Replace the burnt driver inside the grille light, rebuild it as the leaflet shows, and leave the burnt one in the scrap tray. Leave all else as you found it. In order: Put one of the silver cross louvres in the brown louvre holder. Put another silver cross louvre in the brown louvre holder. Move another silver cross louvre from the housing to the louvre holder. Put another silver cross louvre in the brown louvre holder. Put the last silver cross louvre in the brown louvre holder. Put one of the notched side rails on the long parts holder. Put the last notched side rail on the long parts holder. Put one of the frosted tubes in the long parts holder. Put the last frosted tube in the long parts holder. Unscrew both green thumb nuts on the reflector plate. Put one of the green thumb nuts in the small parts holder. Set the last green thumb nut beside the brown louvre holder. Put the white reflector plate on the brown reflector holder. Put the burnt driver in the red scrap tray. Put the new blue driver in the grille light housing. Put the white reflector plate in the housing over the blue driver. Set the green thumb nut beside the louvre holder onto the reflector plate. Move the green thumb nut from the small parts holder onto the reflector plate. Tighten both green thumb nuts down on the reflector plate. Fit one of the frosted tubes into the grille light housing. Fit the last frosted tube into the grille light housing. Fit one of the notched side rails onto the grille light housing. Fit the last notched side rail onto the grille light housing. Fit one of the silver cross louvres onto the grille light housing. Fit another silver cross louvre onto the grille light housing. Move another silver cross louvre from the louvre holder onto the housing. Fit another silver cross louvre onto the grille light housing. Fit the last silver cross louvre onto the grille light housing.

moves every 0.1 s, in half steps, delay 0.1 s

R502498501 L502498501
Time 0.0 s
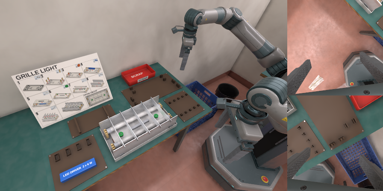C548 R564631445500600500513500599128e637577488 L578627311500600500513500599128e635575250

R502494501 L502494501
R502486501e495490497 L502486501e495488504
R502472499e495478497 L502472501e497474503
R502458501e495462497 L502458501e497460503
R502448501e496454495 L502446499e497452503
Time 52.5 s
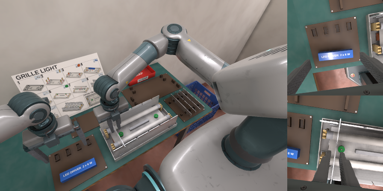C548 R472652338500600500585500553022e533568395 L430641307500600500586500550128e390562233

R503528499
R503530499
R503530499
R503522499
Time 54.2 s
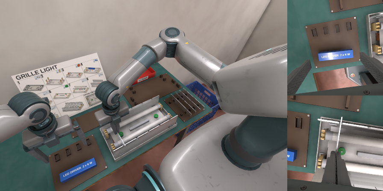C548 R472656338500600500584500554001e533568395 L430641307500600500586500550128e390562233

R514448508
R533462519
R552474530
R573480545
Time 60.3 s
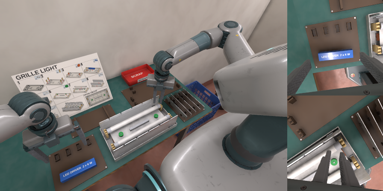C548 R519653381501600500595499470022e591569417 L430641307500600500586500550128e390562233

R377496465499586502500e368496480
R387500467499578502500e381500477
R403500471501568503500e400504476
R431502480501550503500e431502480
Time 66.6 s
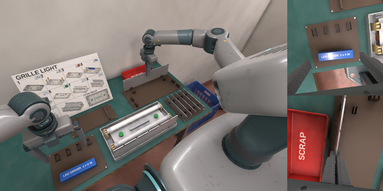C548 R512662449500600500553500415003e590579417 L430641307500600500586500550128e390562233

R501510498501500503519
hold
hold
hold
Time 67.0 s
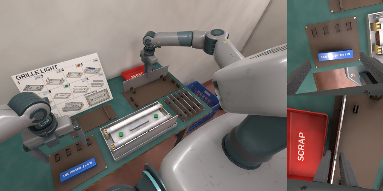C548 R512662449499600500553500415022e591580418 L430641307500600500586500550128e390562233

R503498499
R503484499
R503468499
R503448499
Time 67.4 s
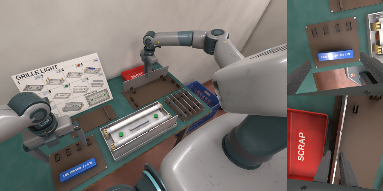C548 R512660449499600500553500415022e591579418 L430641307500600500586500550128e390562233

R502438497
R503444488
R502458473
R503472451
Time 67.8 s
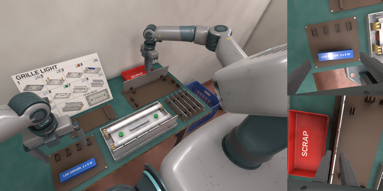C548 R512651448499600500553501415022e592574417 L430641307500600500586500550128e390562233

R501482427
R502488402
R501494384e510484499
R501498375
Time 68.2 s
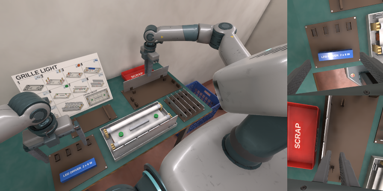C548 R512649433499600501553501415022e596572417 L430641307500600500586500550128e390562233

R501502371
R501502371
R501504371
R501504371
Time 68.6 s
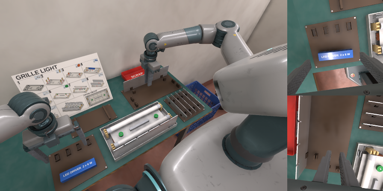C548 R512649410499600501553501415022e596570417 L430641307500600500586500550128e390562233

R501504371e467490497
R501504371e463488497
R501504371
R501506371
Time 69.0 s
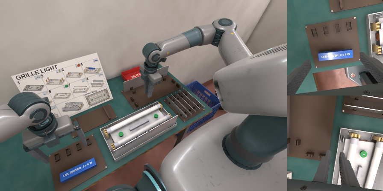C548 R511650388499600501553501415022e590568416 L430641307500600500586500550128e390562233

R501504371498500499500
R501504371
R501504371e418496486
R501504371e410490480
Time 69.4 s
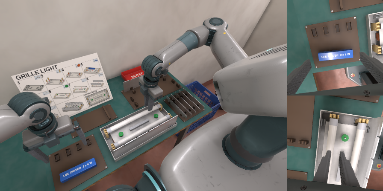C548 R511651365500600501553501415022e577567414 L430641307500600500586500550128e390562233

R502504374
R502504385
R502504402
R504504426
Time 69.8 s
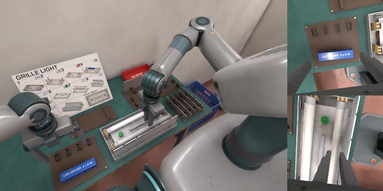C548 R511652345500600501553501415022e561565410 L430641307500600500586500550128e390562233

R503502451
R504500474
hold
hold
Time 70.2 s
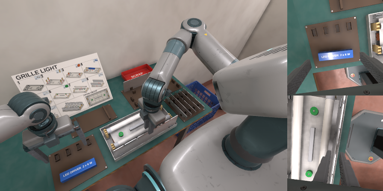C548 R511653338500600500553501415022e555566407 L430641307500600500586500550128e390562233

hold
R503508499
R505518499
R505528499498500499500
R503534499
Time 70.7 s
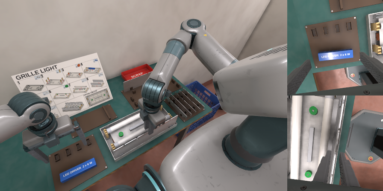C548 R511655338500600500553500415022e555568408 L430641307500600500586500550128e390562233

R502536501
R503536499e495524501
R503526499
R503516499
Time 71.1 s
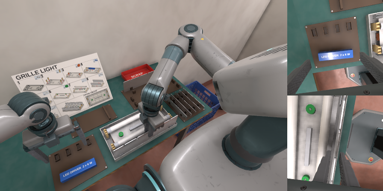C548 R511661338500600499553499415022e554573408 L430641307500600500586500550128e390562233

hold
hold
hold
R503498499502500501478
hold
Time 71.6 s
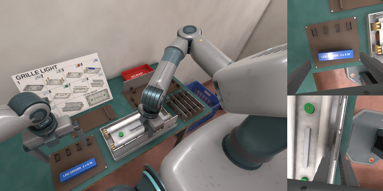C548 R511663338500600500553499415022e554573408 L430641307500600500586500550128e390562233

hold
hold
R501494498
R501484498
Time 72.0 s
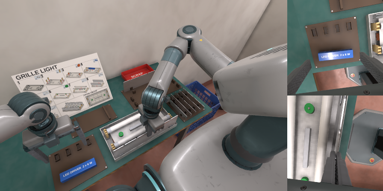C548 R511663338500600500553500415003e553573408 L430641307500600500586500550128e390562233

R501468498
R503452499
R503440499
R503434499
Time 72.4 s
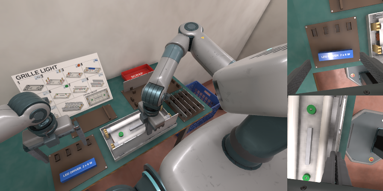C548 R511656338500600500553500415003e555568408 L430641307500600500586500550128e390562233

R502436504
R503442515
R506454538
R508468562e568484522
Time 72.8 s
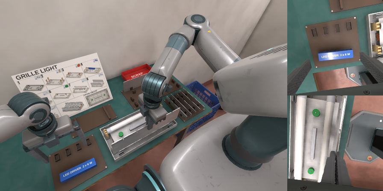C548 R511645341500600500553500415003e559561408 L430641307500600500586500550128e390562233

R508480588e586496527
R509490607e597506529
R510496622e600514526
R510500629e595522523
